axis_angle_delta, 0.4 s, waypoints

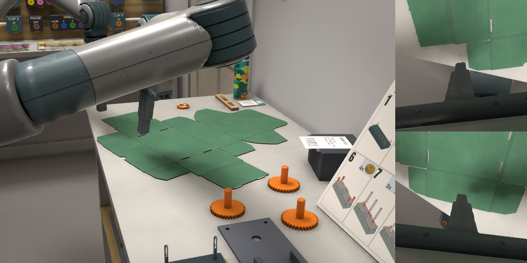R 497 30 83, -4 25 -97, 15 -96 -25, 0. L 463 251 83, 0 0 -100, 16 -99 0, 0. Base. Camera 63 -997 501, 47 81 -36, 87 -50 1

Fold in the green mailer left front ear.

right position: 0.1 -0.2 -5.3; gripper: 0.0
left position: 0.0 0.0 -0.1
base: 0.0 0.0 0.0
